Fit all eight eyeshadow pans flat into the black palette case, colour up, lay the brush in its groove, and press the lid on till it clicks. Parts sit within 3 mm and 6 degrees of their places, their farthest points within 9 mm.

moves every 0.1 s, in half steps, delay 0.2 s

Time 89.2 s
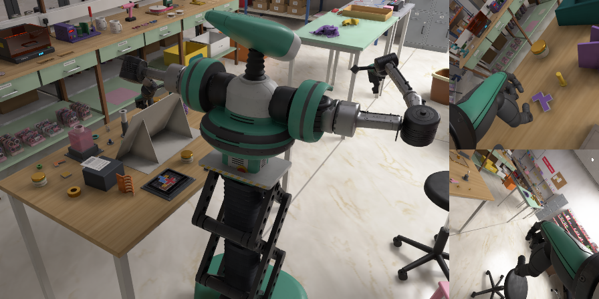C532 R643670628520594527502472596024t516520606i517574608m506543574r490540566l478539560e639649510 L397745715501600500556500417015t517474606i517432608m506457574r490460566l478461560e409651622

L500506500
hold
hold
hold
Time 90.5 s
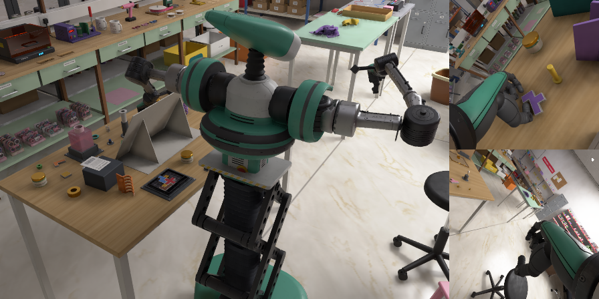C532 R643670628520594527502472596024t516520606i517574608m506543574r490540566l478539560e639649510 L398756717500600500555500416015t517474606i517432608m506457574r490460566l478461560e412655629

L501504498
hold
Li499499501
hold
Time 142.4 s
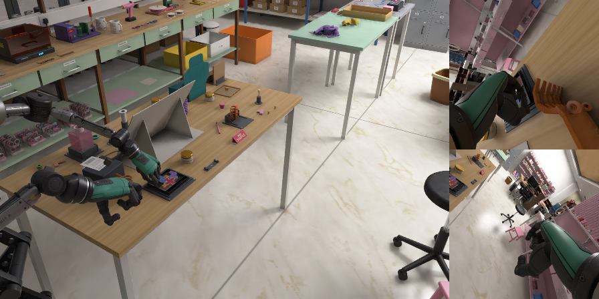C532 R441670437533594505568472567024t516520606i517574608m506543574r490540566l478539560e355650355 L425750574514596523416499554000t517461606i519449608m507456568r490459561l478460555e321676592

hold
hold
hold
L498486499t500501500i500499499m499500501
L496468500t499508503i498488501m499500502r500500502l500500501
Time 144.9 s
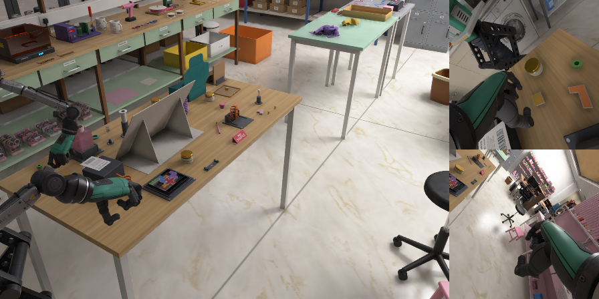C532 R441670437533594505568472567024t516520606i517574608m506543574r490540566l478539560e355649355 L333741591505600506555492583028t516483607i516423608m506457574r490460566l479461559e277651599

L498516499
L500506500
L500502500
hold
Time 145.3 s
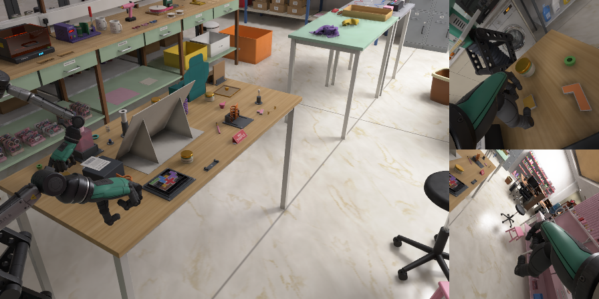C532 R441670437533594505568472567024t516520606i517574608m506543574r490540566l478539560e355649355 L331749591500600500559500581028t516483607i516423608m506457574r490460566l479461559e281656600

hold
hold
L501506503500504500500
L502514504500506500500
L502524504500506500500
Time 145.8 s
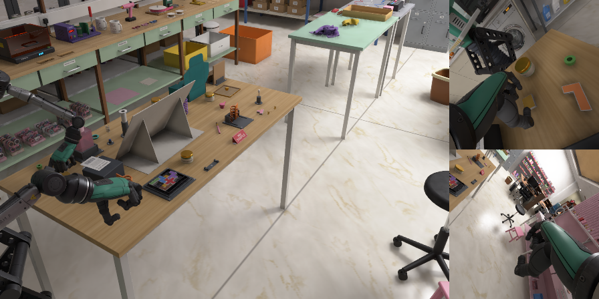C532 R441670437533594505568472567024t516520606i517574608m506543574r490540566l478539560e355649355 L331750591500600500559500581028t516483607i516423608m506457574r490460566l479461559e281656600

L502530504500504500500
L502528501
L500518500
L500508500
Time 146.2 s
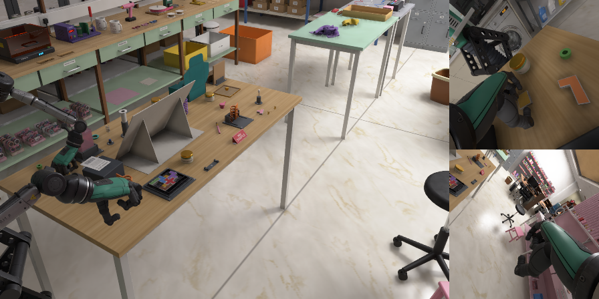C532 R441670437533594505568472567024t516520606i517574608m506543574r490540566l478539560e355649355 L331755592500600500562500579028t516483607i516423608m506457574r490460566l479461559e284659600

hold
hold
hold
L498498499500502500500
L497492501t500497500i500503500
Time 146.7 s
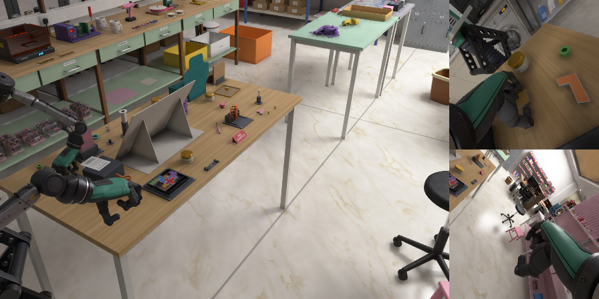C532 R441670437533594505568472567024t516520606i517574608m506543574r490540566l478539560e355649355 L332756592500600500562500579028t516483606i516423607m506457574r490460566l479461559e285660600

L499492502500502500500t501495500i501505500
hold
Lt501497500i501505500
Lt500498500i500505500
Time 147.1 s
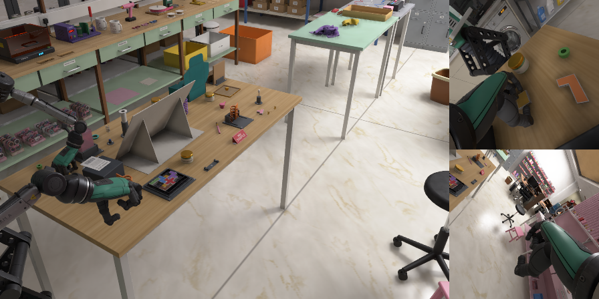C532 R441670437533594505569472567024t516520606i517574608m506543574r490540566l478539560e355649355 L331755592500600500563500578023t516479606i517427607m506457574r490460566l479461559e284659600

Li500505500
Lt500498500i500505500
Lt500499499i500501499m500500499r500499500
Lt500496498i500503498m500500497r500499498l500500498
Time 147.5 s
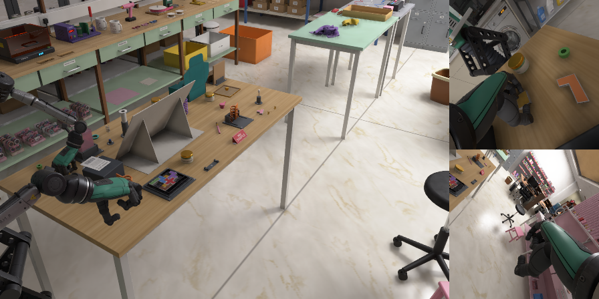C532 R441670437533594505568472567024t516520606i517574608m506543574r490540566l478539560e355649355 L331755592500600500563500578018t517477607i517432608m506457574r490460566l479461559e284659600

Lt500493498i501506497r500500497
Lm500500497r500500497l500500497
Lt501493498i502509497m500500497r500500497
Lm500500497r500500497l501499498
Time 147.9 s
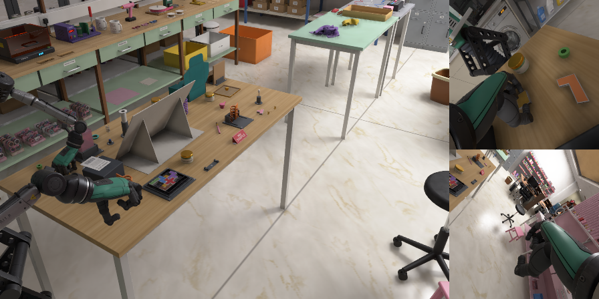C532 R441670437533594505568472567024t516520606i517574608m506543574r490540566l478539560e355649355 L331755592500600500563500578017t517476606i517432607m506457572r490460564l479461557e284659600

Li501509497m500500497r500500497l501499498
Lm500500497r500500497l500499498
hold
L500498500m500500497r499499497l500500498
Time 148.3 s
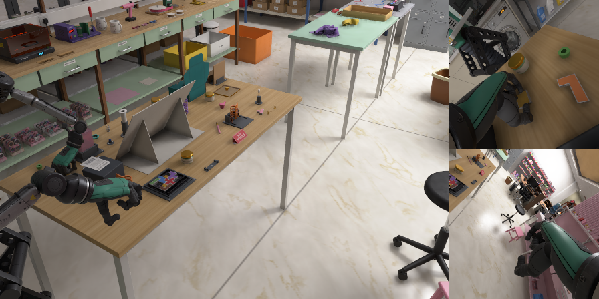C532 R441670437533594505568472567024t516520606i517574608m506543574r490540566l478539560e355649355 L331755592500600500563500578016t517476607i517432608m506456568r491460560l479460555e284659600

L500488500
L501474498t500492497m500499498l500499498
L506450494501492498500
L513430487504484498500m500499498r500498499l500499499
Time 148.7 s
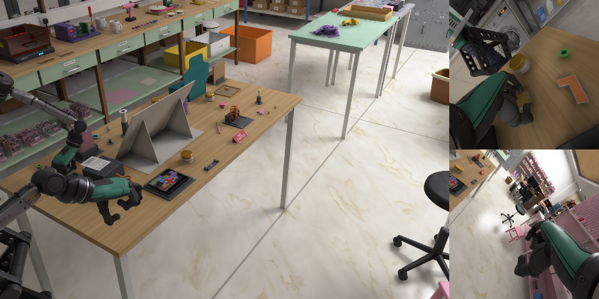C532 R441670437533594505569472567024t516520606i517574608m506543574r490540566l478539560e355649355 L331754592500600500563500578017t518476607i517432608m506456564r490459557l479459552e284659600

L526420476509468493500
L539418465511454490500
L550424458508444486500
L559438456506438482500
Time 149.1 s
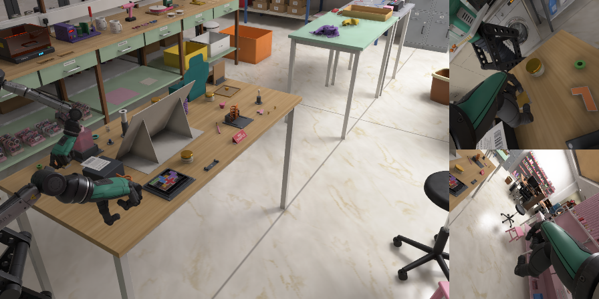C532 R441670437533594505569472567024t516520606i517574608m506543574r490540566l478539560e355649355 L336739589504600505548494587017t517476607i517432608m506455562r490458556l478458551e278652599

L563460456501434482500
L566480460494432483500
L566494463490432485500
L567500465488434488500
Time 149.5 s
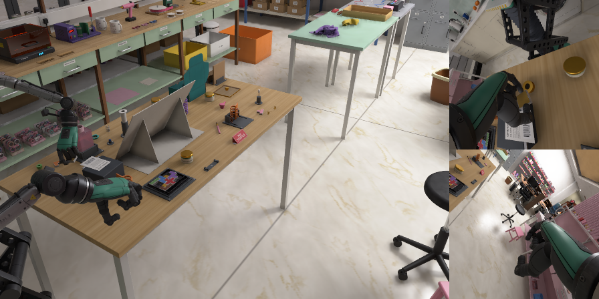C532 R441670437533594505568472567024t516520606i517574608m506543574r490540566l478539560e355649355 L348727580511599512504488599017t517476607i517432608m506455562r490457556l478458551e272646597

L570502467488434488500
L571502470487434487500
L573502476487434490500
L573502478487434490500
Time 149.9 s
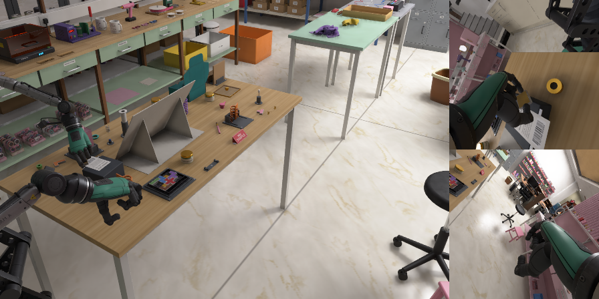C532 R441670437533594505568472567024t516520606i517574608m506543574r490540566l478539560e355649355 L363727573514598510456497590017t517476607i517432608m506455562r490457556l478458551e272646597

L571502482489438491500
L565502485489442491500
L563502488488444493500
L564502489490446494500
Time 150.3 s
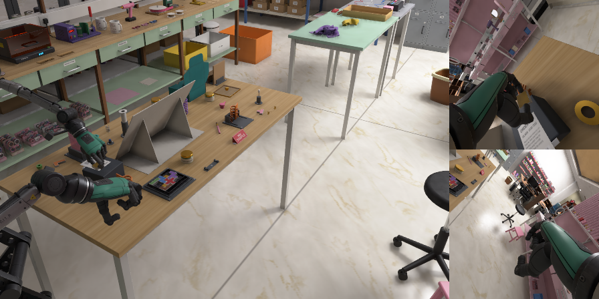C532 R441670437533594505568472567024t516520606i517574608m506543574r490540566l478539560e355649355 L378727568516598508421508561017t517476607i517432608m506455562r490457556l478458551e276649599

L567502493490444494500
L574500497491438492500
L578500502491434492500e567552500
L580500506491434492500
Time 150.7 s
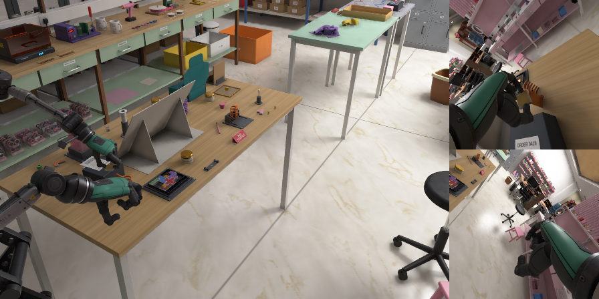C532 R441670437533594505568472567024t516520606i517574608m506543574r490540566l478539560e355649355 L391727566517598506404515523017t517476607i517432608m506455562r490457556l478458551e284657600

L580500506490434494500
L578502509489432496500
L578506514489432498500
L580516517489432503500
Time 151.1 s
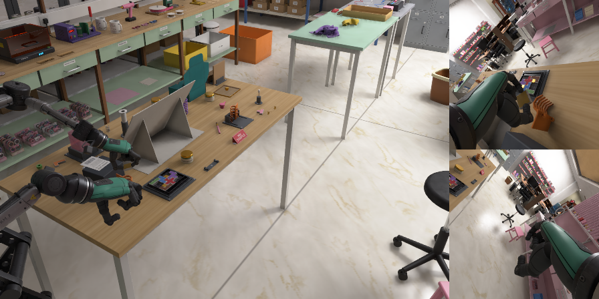C532 R441670437533594505569472567024t516520606i517574608m506543574r490540566l478539560e356650355 L408727567518598505405519475017t517476607i517432608m506455562r490457556l478458551e299668599

L578530518488434509500
L571552517489440514500e605540437
L561566515493448517500e595530433
L542570511494462518500
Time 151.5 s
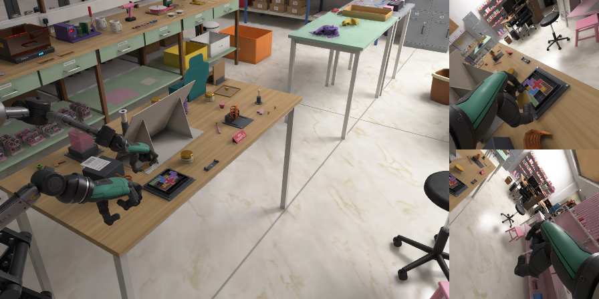C532 R441670437533594505569472567024t516520606i517574608m506543574r490540566l478539560e356650355 L424731571512599503427511432017t517476607i517432608m506455562r490457556l478458551e320680591

L524562507496476514500
L510544503499490509500t499492497
L502528501
L500514500
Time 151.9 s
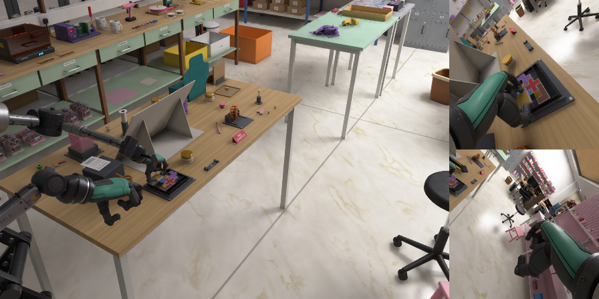C532 R441670437533594505569473567024t516520606i517574608m506543574r490540566l478539560e356650355 L432744573501600500446500416017t517476607i517432608m506455562r490457556l478458551e335685579

L500506500500500500500
hold
hold
hold
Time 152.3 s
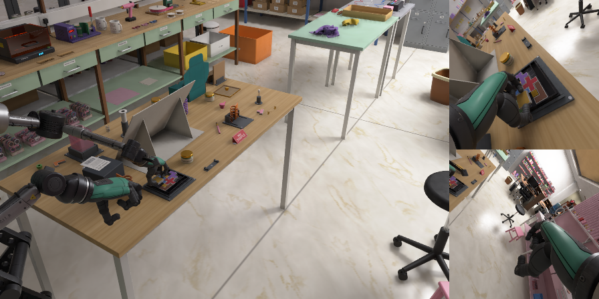C532 R441670437533594505568472567024t516520606i517574608m506543574r490540566l478539560e355650355 L432747573500600500446500416017t516476607i517432608m506455562r490457556l478458551e337687577

L498500499
L498504496500496500500
L498508496500494500500
L499510497
L501508498500498500500
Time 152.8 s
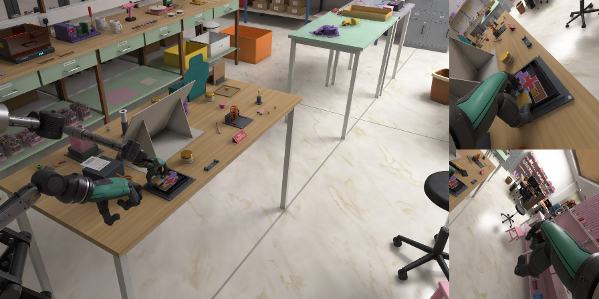C532 R441670437533594505569472567024t516520606i517574608m506543574r490540566l478539560e355650355 L432748573500600500447500415017t516476607i517432608m506455562r490457556l478458551e337687577

L501510498
L501510498
L500510500
L500510500
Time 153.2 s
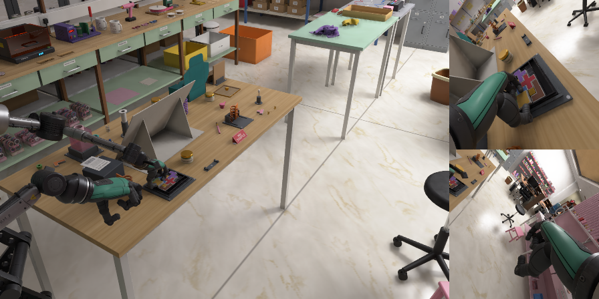C532 R441670437533594505569472567024t516520606i517574608m506543574r490540566l478539560e355650355 L432750572500600500448500414017t516476607i517432608m506455562r490457556l478458551e337688576

L500508500
L500500500
hold
L500500500
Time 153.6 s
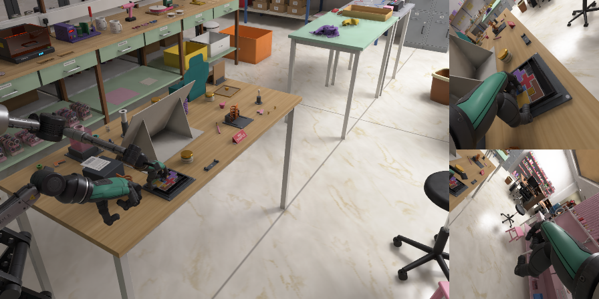C532 R441670437533594505568472567024t516520606i517574608m506543574r490540566l478539560e355649355 L432751572501600500448500414017t516476607i517432608m506455562r490457556l478458551e338688575

hold
hold
hold
Lt500493497
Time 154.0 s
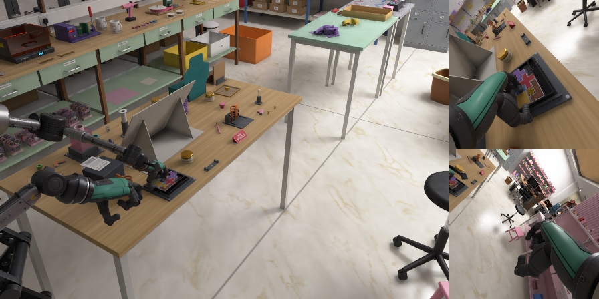C532 R441670437533594505569472567024t516520606i517574608m506543574r490540566l478539560e356650355 L432751572500600500448500414017t516476607i517432608m506455562r490457556l478458551e337688575

Lt500497499i501504499
Lt500501500i500500501
Li500499500
L499500502t500502500i500498500
Lt500503500i500497500
Lt499504500i499496500
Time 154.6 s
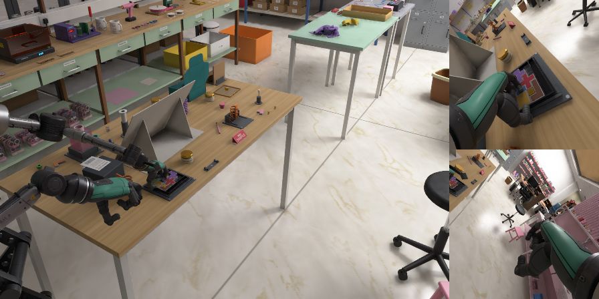C532 R441670437533594505568472567024t516520606i517574608m506543574r490540566l478539560e355650355 L432751572500600500448500414018t516477607i517432608m506455562r490457556l478458551e337688575

Lt499504500i499495500
Li499495500
Lt500501500
Lt500499500
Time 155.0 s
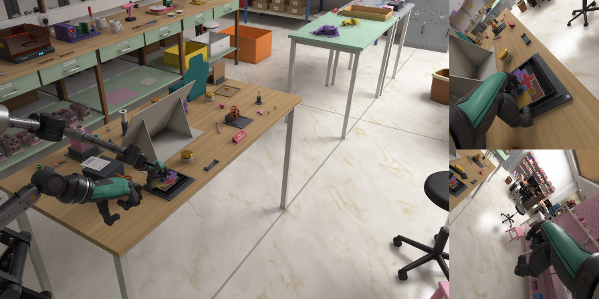C532 R441670437533594505568472567024t516520606i517574608m506543574r490540566l478539560e355650355 L432751572500600500448500414025t515481607i517427608m506455562r490457556l478458551e337688575

L500498500
hold
L500492500i500500501
L498482499t501500500i500501500m500501505r500500503l501502502
L489460498500504500500m500501506r500501504l500501503
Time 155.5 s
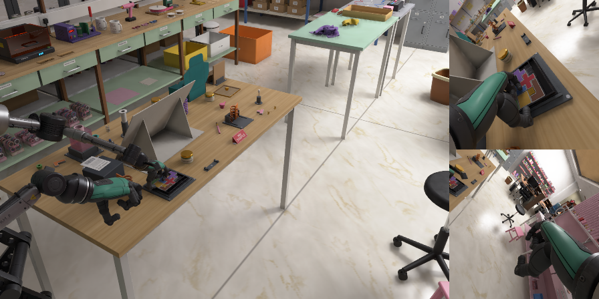C532 R441670437533594505568472567024t516520606i517574608m506543574r490540566l478539560e355650355 L432751572500600500448500414026t515481607i516425608m506455562r490457556l478458551e337688575

L474438496500512500500i500500499m500500507r500502507l501502505
L449426496500524500500t500502500i500498500m500500506l500501503
L423426496499534502500m500500505r500499503
L402440498499544502500r500500502l500500502e398454574
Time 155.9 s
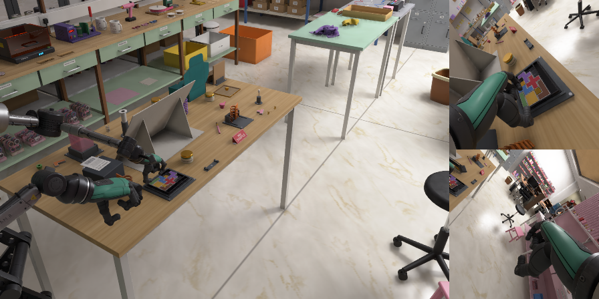C532 R441670437533594505568472567024t516520606i517574608m506543574r490540566l478539560e355650355 L428741572501600500443500418025t516481607i516425607m506456569r490459562l479460555e334686579

L387460498499552502500m500500502r500500502e381444571
L380478503497554501500e369432560
L378492507497554501500r500501501l500500502
L379498512499554502500
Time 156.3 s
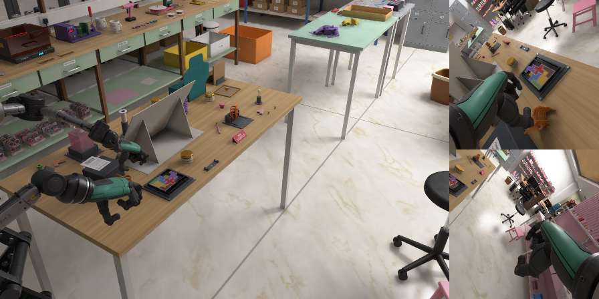C532 R441670437533594505568472567024t516520606i517574608m506543574r490540566l478539560e355649355 L407730571501600501419501441028t516483607i516424608m506456574r490459565l478460558e314677594

L380500518499556502500
L381500525496556502500l501500501
L380500529496556502500
L398500531497548501500
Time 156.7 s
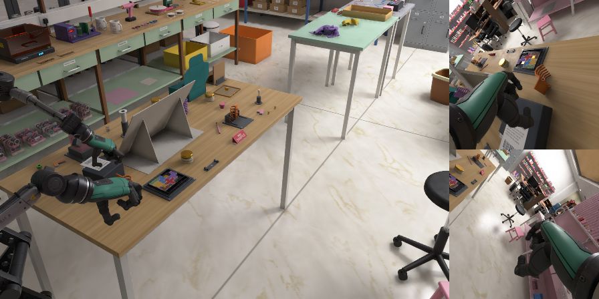C532 R441670437533594505568472567024t516520606i517574608m506543574r490540566l478539560e355650355 L382729574500600501403500477028t516483607i516424608m506456574r490460566l478461559e286659600

L426498526498534499500
L445500523497528501500
L449502523499526502500
L450500526500524500500e474468480
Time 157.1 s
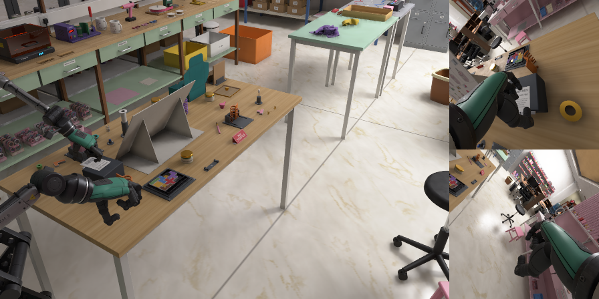C532 R441670437533594505568472567024t516520606i517574608m506543574r490540566l478539560e355649355 L363729579500600500400500508028t516483607i516424608m506456574r490460566l479461560e269638595

L446498528500526500500e452502479
L446498528500528500500
L445500526498530499500
L434500537500536500500
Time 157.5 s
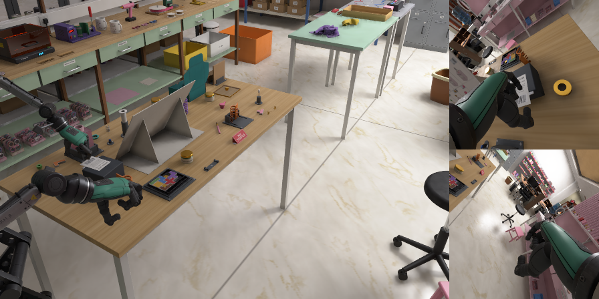C532 R441670437533594505568472567024t516520606i517574608m506543574r490540566l478539560e355649355 L352729585499600500403499526028t516483607i516424608m506456574r490460566l479461560e263631591

L418500552500546500500
L408506562498554499500
L404520569497556501500
L412538571499552502500
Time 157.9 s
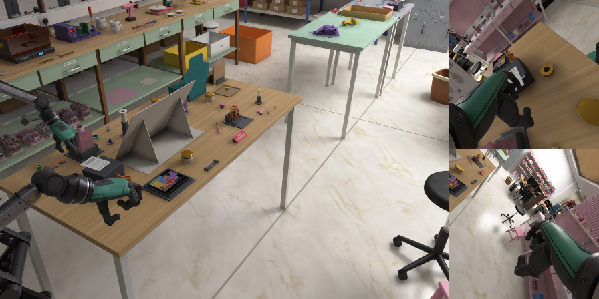C532 R441670437533594505568472567024t516520606i517574608m506543574r490540566l478539560e355649355 L336729594500600500415500552028t516483607i516424608m506456574r490460566l479461560e252636585

L424558566502546501500
L441568553502536501500
L461566535501526503500
L479552520501514503500
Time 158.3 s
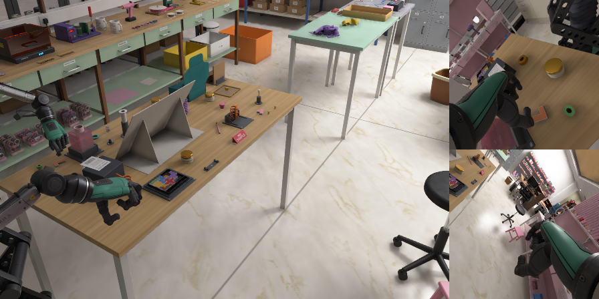C532 R441670437533594505568472567024t516520606i517574608m506543574r490540566l478539560e355649355 L319739608501600500438501579028t516483607i516424608m506456574r490460566l479461560e252643587

L490534508
L496520502502502501500
L500510500
hold
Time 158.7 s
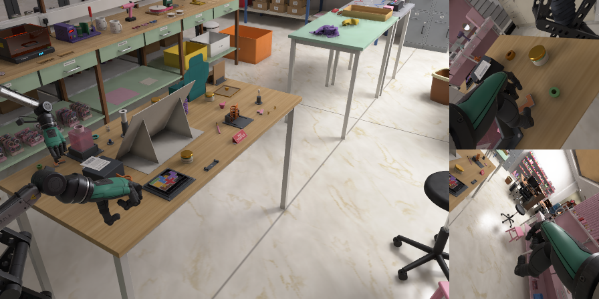C532 R441670437533594505568472567024t516520606i517574608m506543574r490540566l478539560e355649355 L315749612500600499445500584028t516483607i516424608m506456574r490460566l479461560e258647591

hold
L500500500
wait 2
L500504500500496500500
L499512497500494500500
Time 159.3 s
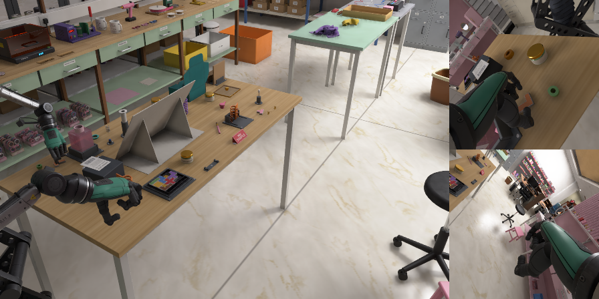C532 R441670437533594505568472567024t516520606i517574608m506543574r490540566l478539560e355649355 L315750612500600500446500584028t516483607i516424608m506456574r490460566l479461560e259648592

L499522497
L500528500500496500500
L499526502
L500518500
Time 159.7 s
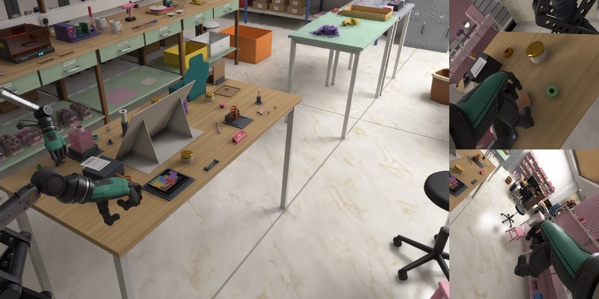C532 R441670437533594505568472567024t516520606i517574608m506543574r490540566l478539560e355649355 L315753611500600500443500582028t516483607i516424608m506456574r490460566l479461560e260648592

hold
hold
hold
L498496499
L497494501500502500500t500497500i500503500
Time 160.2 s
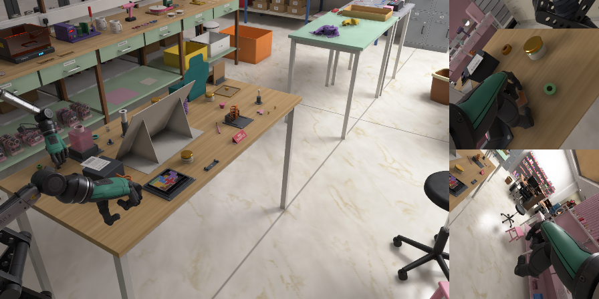C532 R441670437533594505568472567024t516520606i517574608m506543574r490540566l478539560e355649355 L315756611500600500442500582028t516483607i516424608m506456574r490460566l479461560e262650593

L497494501t501494500i501505500
Lt501495499i501505500
Li500505500
Li500505500
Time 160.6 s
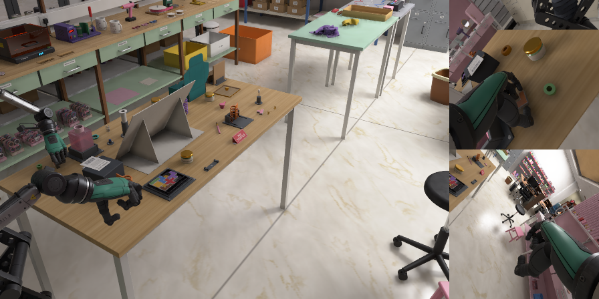C532 R441670437533594505568472567024t516520606i517574608m506543574r490540566l478539560e355649355 L314755611500600500443500582024t516480607i517426608m506456574r490460566l479461560e261649593

L500500500t500499500i501505500
Lt499504500i500503500
Lt500499500i500502499l500500499
Lt500494499i500504498m500500497r500500497l500500497
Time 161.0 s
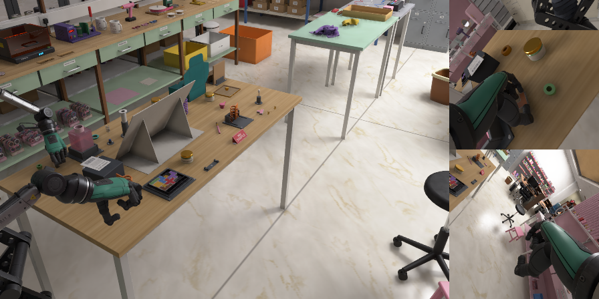C532 R441670437533594505568472567024t516520606i517574608m506543574r490540566l478539560e355649355 L314755611500600500443500582018t517477606i517432608m506456574r490460566l479461560e261649593

Lt500491498i501506497
Lt500493498m500500497r500500497l501500497
Lt501492498i502509497m500500497r500500497
Lm500500497r500500497l501500498
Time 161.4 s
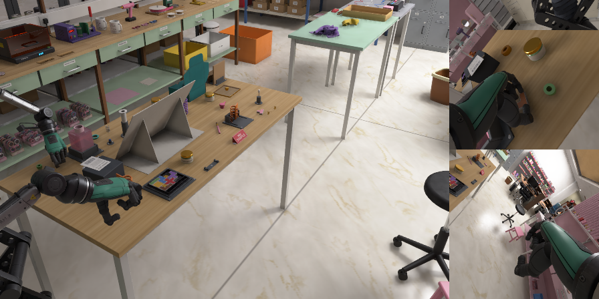C532 R441670437533594505568472567024t516520606i517574608m506543574r490540566l478539560e355649355 L314755611500600500443500582017t517477606i517433608m506456572r490460563l479460557e261649593

Lm500500497r500500497l500500498
Lm500500497r500500497l500500498
hold
L500498500t500493497i501509496m500500497r500499498l500499498
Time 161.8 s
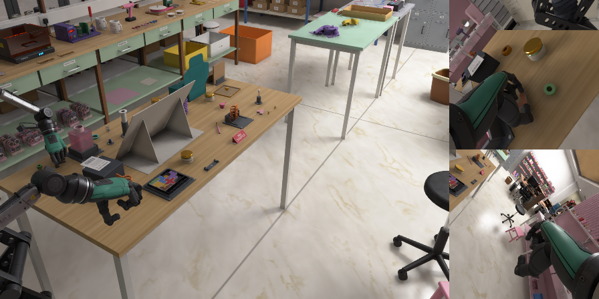C532 R441670437533594505568472567024t516520606i517574608m506543574r490540566l478539560e355649355 L314755611500600500443500582017t517476607i518433608m506456568r490460560l479460555e261649593

L500488500
L501472498
L506446497500498500500m500499498r499499499l500499499
L518426492499496497500
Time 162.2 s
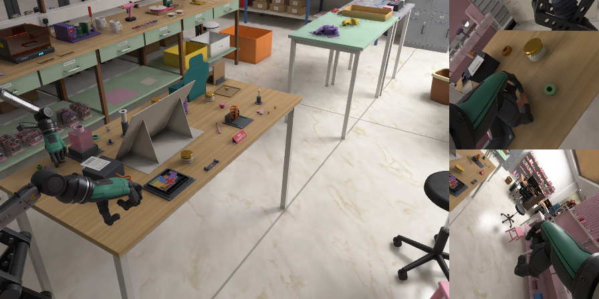C532 R441670437533594505569472567024t516520606i517574608m506543574r490540566l478539560e355649355 L314754611499600500443500582017t517476607i518432608m506456565r491460558l479460552e261649593

L541414482499490495500
L565412473497484494500r500498499
L589412464496480491500
L607414456497476489500
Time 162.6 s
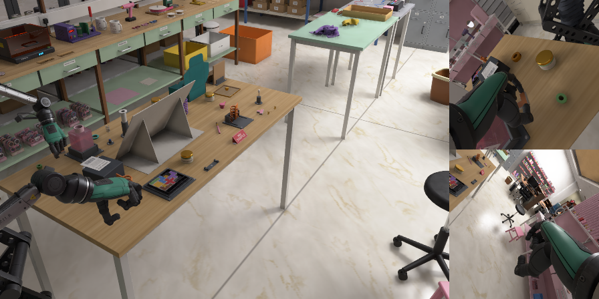C532 R441670437533594505568472567024t516520606i517574608m506543574r490540566l478539560e355649355 L319740609502600500440501580017t517476607i518432608m506455563r490459557l478459552e254644589

L614422453497472489500
L615434452496472486500
L616458450497472485500
L617480451499472486500
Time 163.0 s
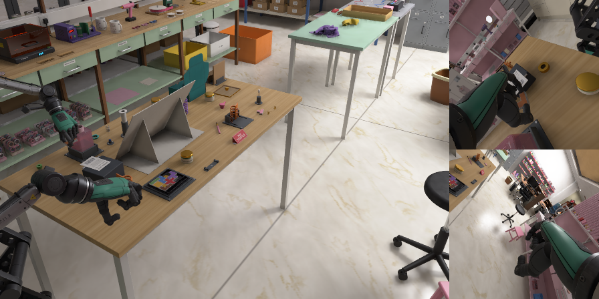C532 R441670437533594505569472567024t516520606i517574608m506543574r490540566l478539560e355649355 L340722601508600499428507569017t517476607i518432608m506455563r490457556l478459551e253642587

L616494453501472487500
L615500452501472487500
L608502455501474487500
L603502456503476488500
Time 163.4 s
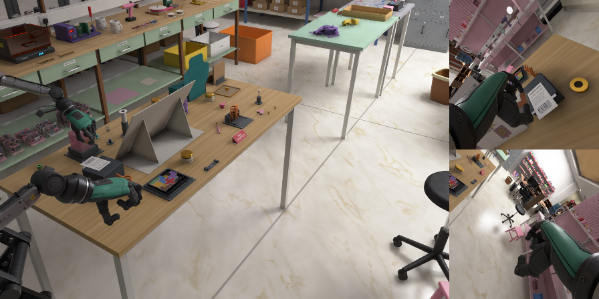C532 R441670437533594505568472567024t516520606i517574608m506543574r490540566l478539560e355649355 L365716591518598501416514553017t517476607i518432608m506455563r490457556l478459551e261643592

L594502458503478488500
L589504460503480488500
L587502463504480489500
L579502468503480490500
